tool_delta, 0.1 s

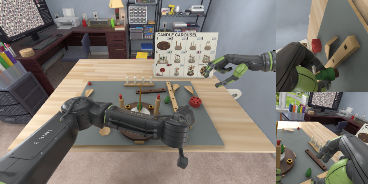R 283 262 364, -55 84 -3, -59 -37 72, 36, tips 15 21 124, 24 72 126, 6 72 125, -10 40 66, -21 39 59. L 163 434 314, -18 70 69, -97 0 -26, 7, tips 15 -31 124, 15 -62 125, 7 -45 63, -10 -42 57, -22 -42 51. Base. Head 0 42. Camera 499, 0 67 74, 100 0 0

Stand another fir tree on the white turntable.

R500500500500500500501t500500500i500501500r500500500l500501500 L504523476503501504493t501487496i502512496m500500500r500500500l500500500 B500500500
